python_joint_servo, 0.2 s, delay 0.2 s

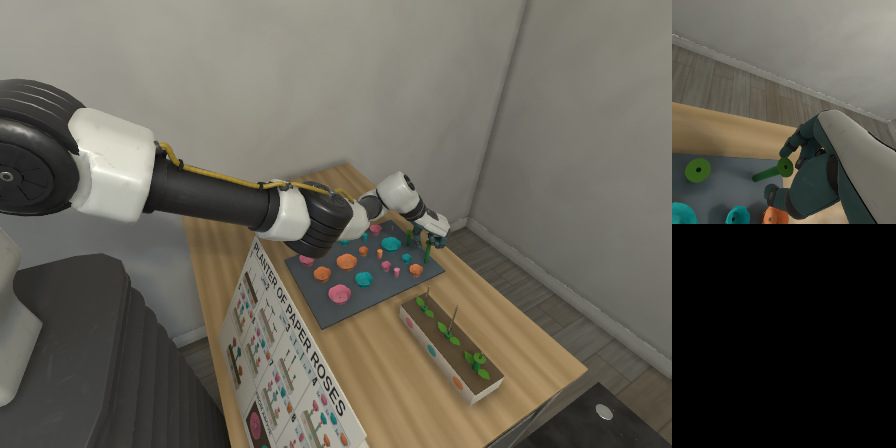R joints 1 54 40 22 -56 90, 174 -804 80, 0 0 -100, -37 -93 0, 20, tips 15 22 124, 15 71 125, 6 44 74, -10 40 66, -21 39 60. Torso joints 449. Base. Camera -344 -355 697, 73 -25 -63, -36 -93 -5
arm.servo_j([0.011, 0.940, 0.706, 0.381, -0.986, 1.574])
arm.gripper.move(0.020)
arm.move_thumb(0.015, 0.022, 0.124)
arm.move_index(0.015, 0.071, 0.125)
arm.move_middle(0.006, 0.044, 0.074)
arm.move_ring(-0.010, 0.040, 0.066)
arm.move_little(-0.021, 0.039, 0.060)
torso.move(0.449)
base.move(0.000, 0.000, 0.000)

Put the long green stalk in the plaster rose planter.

arm.servo_j([0.002, 0.943, 0.712, 0.387, -0.981, 1.569])
arm.gripper.move(0.015)
arm.move_thumb(0.015, 0.027, 0.124)
arm.move_index(0.015, 0.067, 0.125)
arm.move_ring(-0.010, 0.040, 0.065)
